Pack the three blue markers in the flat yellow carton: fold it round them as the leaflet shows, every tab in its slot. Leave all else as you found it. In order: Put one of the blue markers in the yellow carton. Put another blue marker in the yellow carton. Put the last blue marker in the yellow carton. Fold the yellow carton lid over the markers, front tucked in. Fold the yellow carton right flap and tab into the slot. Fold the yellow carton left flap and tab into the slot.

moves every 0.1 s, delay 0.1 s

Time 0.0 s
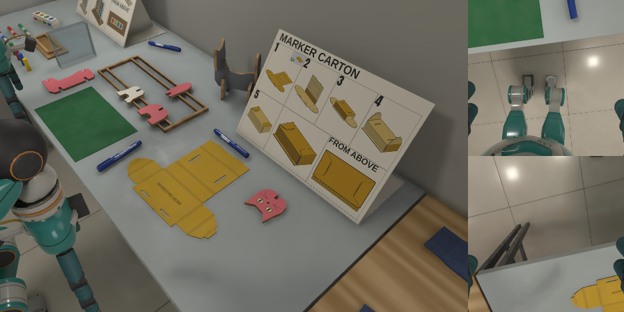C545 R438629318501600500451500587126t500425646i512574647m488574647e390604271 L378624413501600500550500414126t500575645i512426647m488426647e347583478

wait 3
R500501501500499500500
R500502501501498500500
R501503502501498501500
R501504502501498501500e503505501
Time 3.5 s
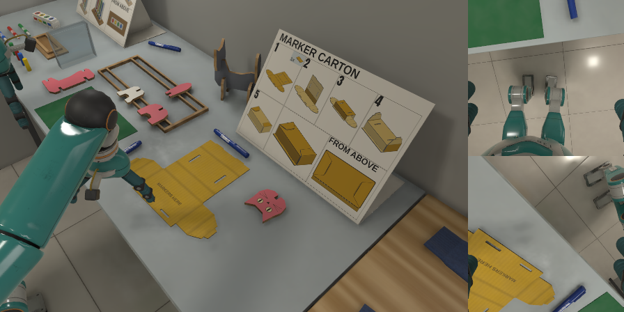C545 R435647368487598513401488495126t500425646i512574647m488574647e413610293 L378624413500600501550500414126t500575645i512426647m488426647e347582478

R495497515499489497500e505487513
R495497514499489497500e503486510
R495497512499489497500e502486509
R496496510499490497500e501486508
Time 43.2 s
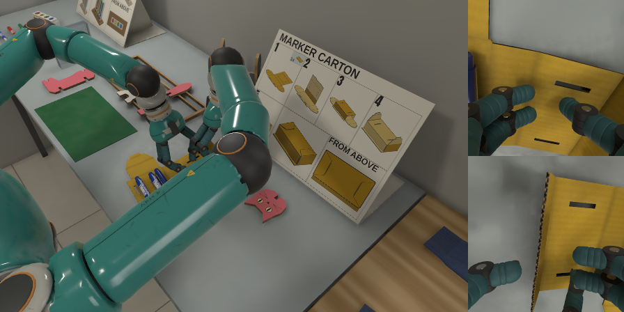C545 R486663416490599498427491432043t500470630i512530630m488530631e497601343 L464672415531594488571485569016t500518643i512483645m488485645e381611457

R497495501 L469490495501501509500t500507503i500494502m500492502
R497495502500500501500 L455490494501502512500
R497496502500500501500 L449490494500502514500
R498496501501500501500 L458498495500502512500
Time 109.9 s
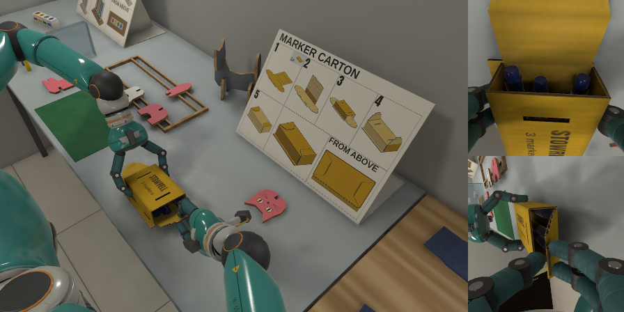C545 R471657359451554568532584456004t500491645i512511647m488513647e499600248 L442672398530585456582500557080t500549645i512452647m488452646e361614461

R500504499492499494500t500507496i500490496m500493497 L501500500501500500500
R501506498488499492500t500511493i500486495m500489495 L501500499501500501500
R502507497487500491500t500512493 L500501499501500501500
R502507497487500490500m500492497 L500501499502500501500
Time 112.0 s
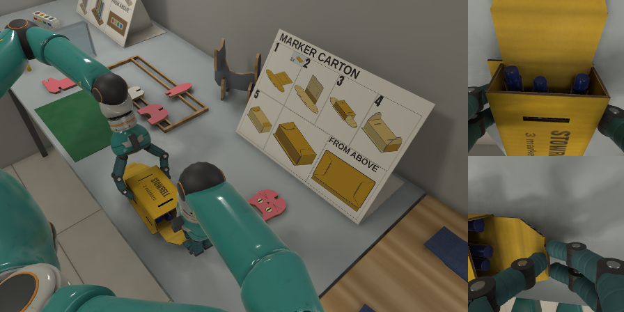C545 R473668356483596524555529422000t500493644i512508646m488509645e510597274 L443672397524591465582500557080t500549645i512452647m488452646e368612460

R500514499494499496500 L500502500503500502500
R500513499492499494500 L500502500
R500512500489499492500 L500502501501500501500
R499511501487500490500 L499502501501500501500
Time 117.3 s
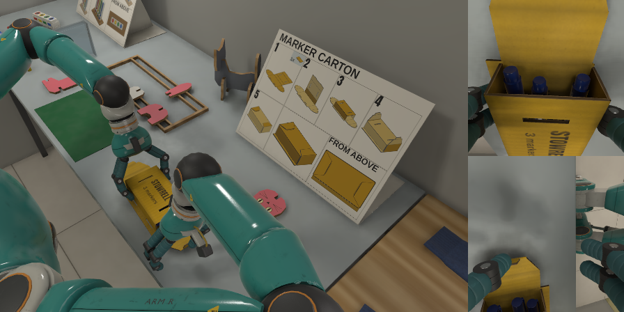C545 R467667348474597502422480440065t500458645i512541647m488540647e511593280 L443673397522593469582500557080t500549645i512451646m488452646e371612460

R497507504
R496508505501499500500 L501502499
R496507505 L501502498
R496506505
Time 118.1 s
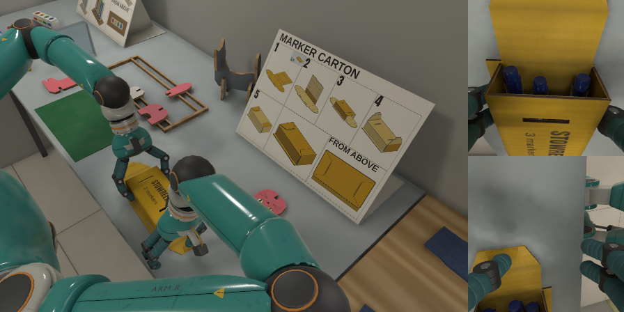C545 R464672351474597503423481440065t500458645i512541647m488540647e512595286 L443673396522593469582500557080t500549645i512451646m488452646e372612460

R499506501 L500501499
R499505500 L500502500
R499505500t500498501 L500502500
R499503499499500501500t500497501 Lm500514501
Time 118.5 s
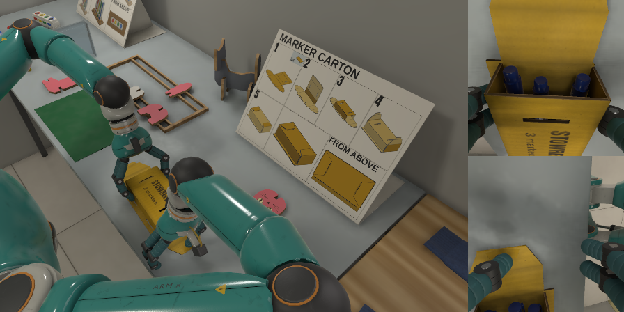C545 R464673352475597503422482440064t500460645i512541647m488540647e512595287 L443673396522593469582500557080t500549645i512451646m488452646e371612460

R500501499 L500502501
R501495497t500497501
R504490495t500497501
R506491492 L499500501
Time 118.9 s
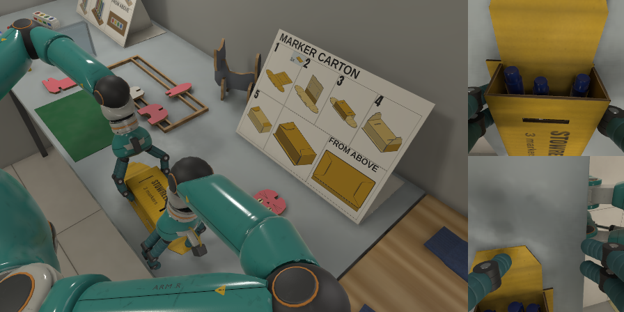C545 R464672351475597503422482440066t500458646i512541647m488540647e512595286 L443673396522593469582500557080t500549645i512451646m488452646e371612460

R508495490t500500499 L499499501499500499500
R507505491t500501499 L500499501498500498500
R504512494t500502499 L500498500498500498500
R502510497t500501500
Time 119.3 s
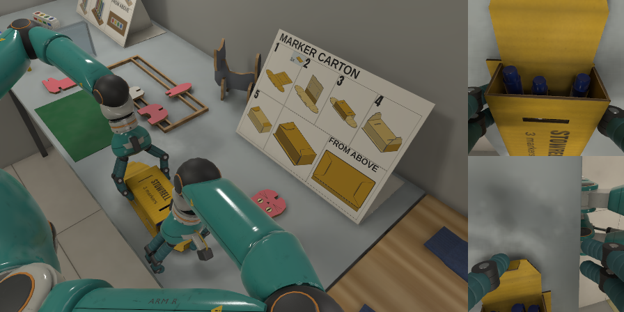C545 R467671348474597503422481440067t500457645i512541647m488540647e511595280 L443673397523592468582500557080t500549645i512451646m488452647e370612460

hold
L500500500499500500500
hold
hold
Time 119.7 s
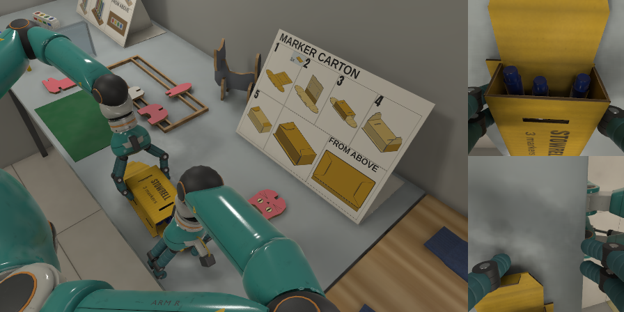C545 R467673347474597502422481440066t500458645i512541647m488540647e511596279 L443673397523591466582500557080t500549645i512451646m488452647e369612460

R499501501503500502500
R499502503505500503500
R497501505504500503500
R495500506502500502500
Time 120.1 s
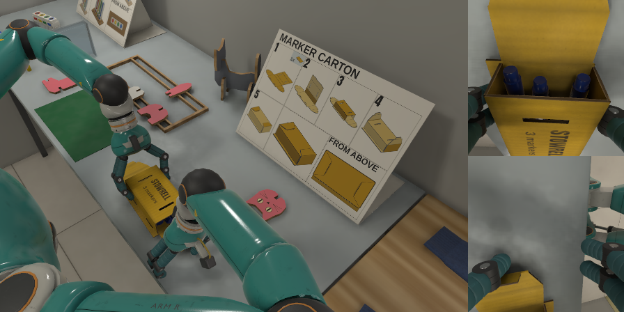C545 R467674347472596506423481439066t500458645i512541647m488540647e511597278 L443673397523591466582500557080t500549645i512451646m488452647e369612460

R495497506e500496507 L500500500501500500500
R496494506e500494506 L500501500502500501500
R495489507e500494506 L501502499502500501500
R493485509501499500500e499492509 L502503498502500501500
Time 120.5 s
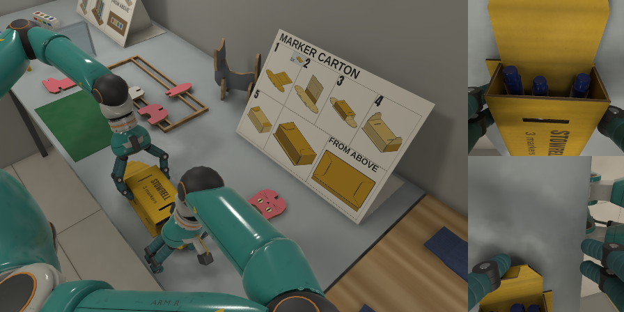C545 R465672350471595508423481439066t500458645i512541647m488540647e511596279 L442673397522592467582500557080t500549645i512451646m488452647e369612460

R492483511
R491482513
R490484514499499500500
R489486515498499499500
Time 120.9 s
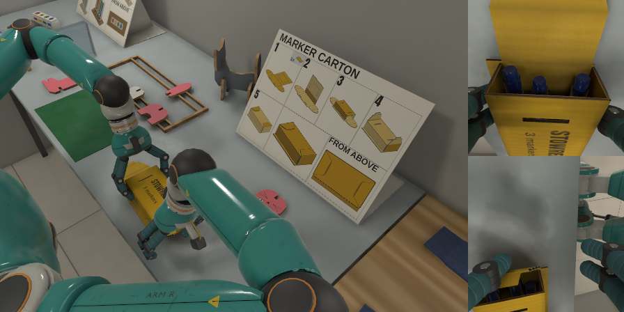C545 R462665354471595508423482439066t500458645i512541647m488540647e511592284 L443673397522593469582500558080t500549645i512451646m488452647e371612460

R489489516498500499500
R488492516498500499500
R488494517498500498500
R488497516497500498500
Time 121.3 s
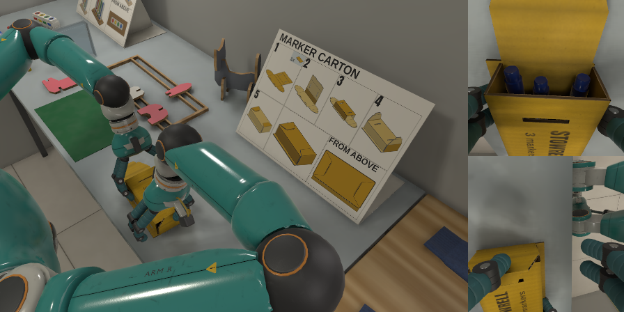C545 R457660361472596505423481439066t500458645i512541647m488540647e511589295 L443673397522593469582500557080t500549645i512451646m488452647e371612460

R491499513
R493499510
R494499508501499500500
R495500507
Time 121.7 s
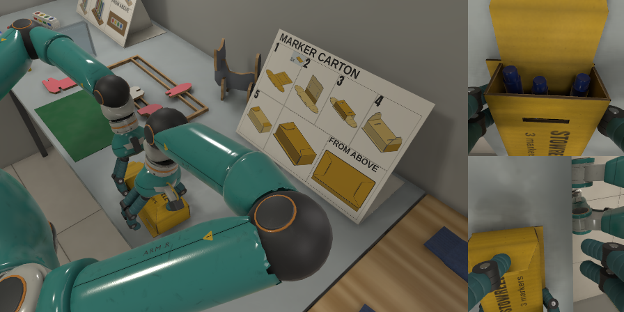C545 R453659366474597502422481440066t500458645i512541647m488540647e509587304 L443673397522593469582500558080t500549645i512451646m488452647e371612460

R496501506
R497502504
R499504502500500500500
R500505500
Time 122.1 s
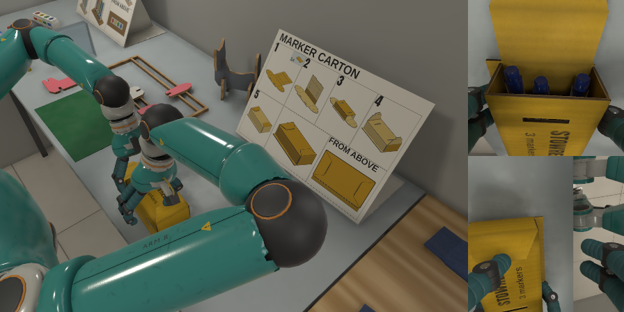C545 R451659369474597503423481439066t500458645i512541647m488540647e509587308 L443673397522593469582500558080t500549645i512451646m488452647e371612460

R501505499
R501505499t500500501
R501504499
R500504499
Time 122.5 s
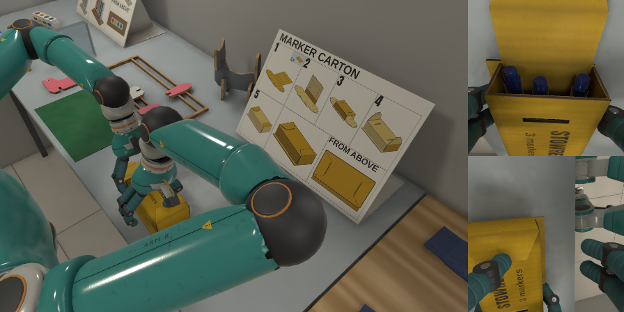C545 R451661369475597503423482439065t500458645i512541647m488540647e509588308 L443673397522593469582500558080t500549645i512451646m488452647e371612460

R500504499t500499500
R500505500
hold
Rt500498500
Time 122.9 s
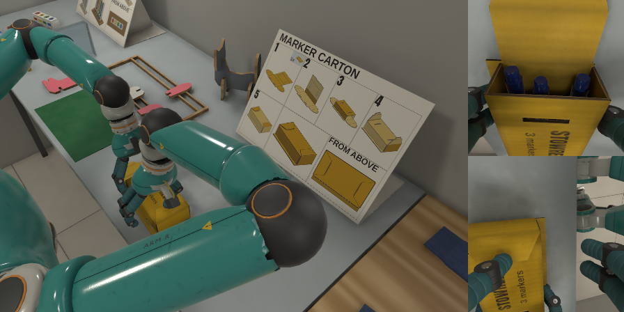C545 R452661369475597504422482440064t500459645i512541647m488540647e509588308 L443673397522593469582500558080t500549645i512451646m488452647e371612460

hold
Rt500497501
hold
R500502499t500496501
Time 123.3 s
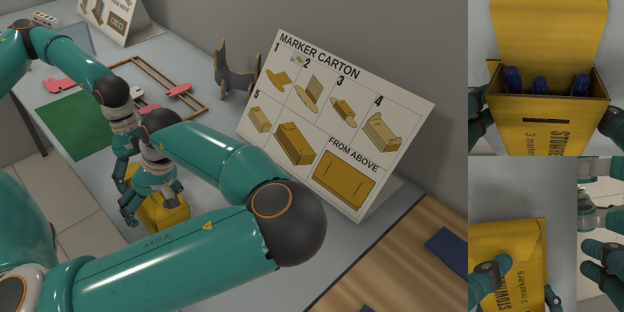C545 R452661369475597504422483440064t500459645i512541647m488540647e509588308 L443673397522593469582500558080t500549645i512451646m488452647e371612460

R501501498
R501502498
R501502497
R502502497t500497500
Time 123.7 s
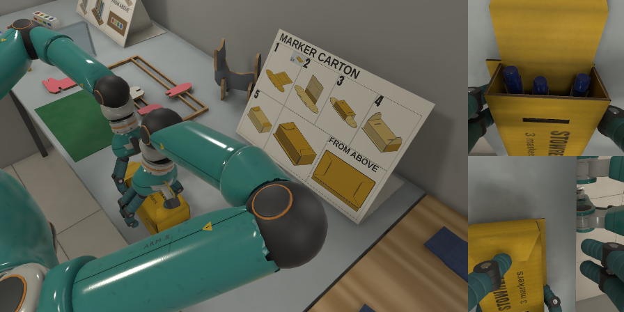C545 R452661369475597503422482439065t500458646i512541647m488540647e509588308 L443673397522593469582500558080t500549645i512451646m488452647e371612460

R502503498t500497500
R501503498e500499499
R501503498t500498500e499497499
R500502500e499499502
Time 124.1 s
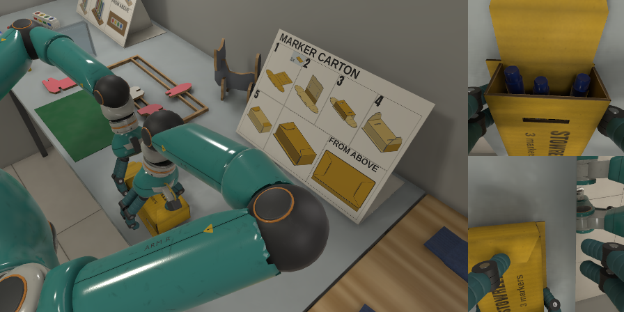C545 R452662368475597503423482439067t500457646i512541647m488540647e509588307 L443673397522593469582500558080t500549645i512451646m488452647e371612460

R499502502t500499500
R498503503
R498502503
R499502501
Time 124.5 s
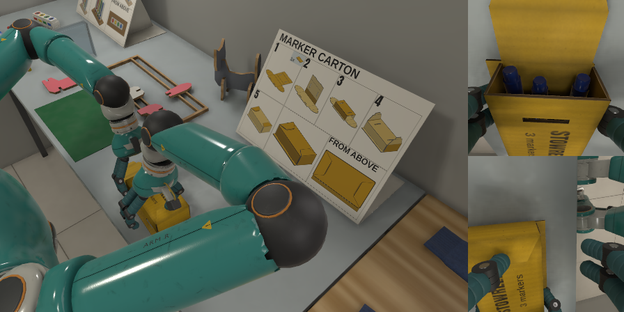C545 R452662369475597503423482439067t500457646i512541647m488540647e509588308 L443673397522593469582500558080t500549645i512451646m488452647e371612460

Rt500499500
Rt500501500
hold
hold
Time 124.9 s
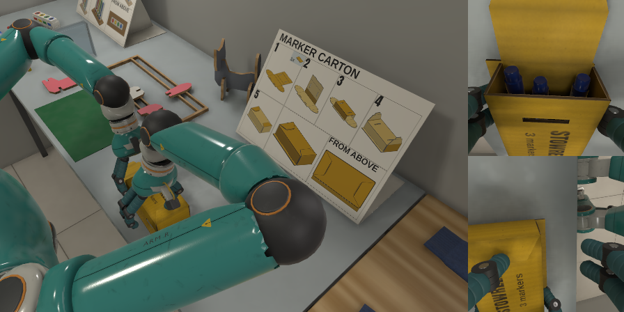C545 R451662369475597503422482440067t500457645i512541647m488540647e509588308 L443673397522593469582500558080t500549645i512451646m488452647e371612460

R499502502
R498503503
R498504503
hold
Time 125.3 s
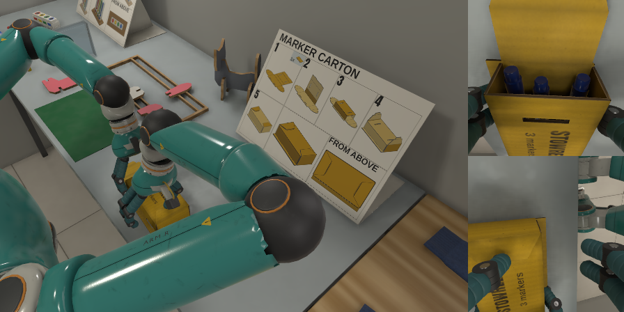C545 R451662370475597503422482440066t500458645i512541647m488540647e509588309 L443673397522593469582500558080t500549645i512451646m488452647e371612460

R500501500
R501497499
R501491498
R501487498
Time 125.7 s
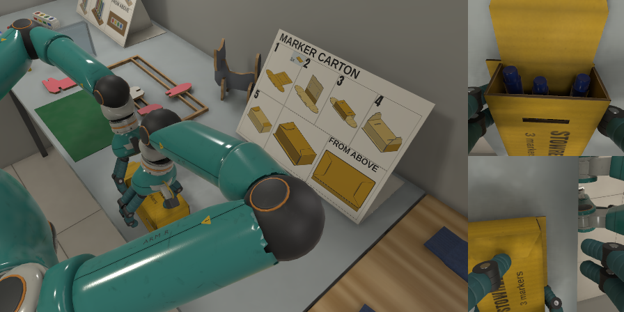C545 R451662370475597503422482440066t500458645i512541647m488540647e509588309 L443673397522593469582500558080t500549645i512451646m488452647e371612460

R501491499
hold
hold
hold
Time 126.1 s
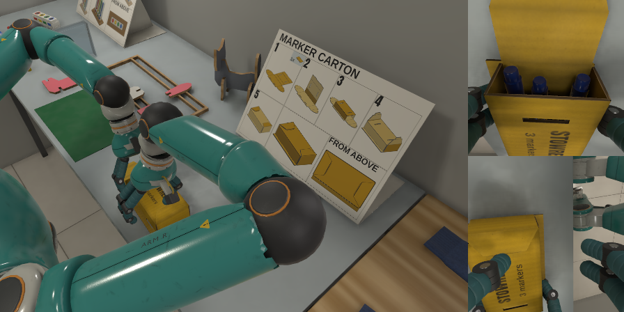C545 R451658369475597503423481440066t500458645i512541647m488540647e508586308 L443673397522593469582500557080t500549645i512451646m488452647e371612460

R508504510510502499500t500492500i500509500m500509500 L500500500t500492500i500507500m500507500
R516509519520504498500t500483500i500517500m500517500 L500499500t500499500i500500501m500500501
R516519518520504499500t500480500i500521500m500522500 L500499499t500501500i500498500m500498500
R510528513514503499500t500484500 L499498501t500503500i500497500m500497500
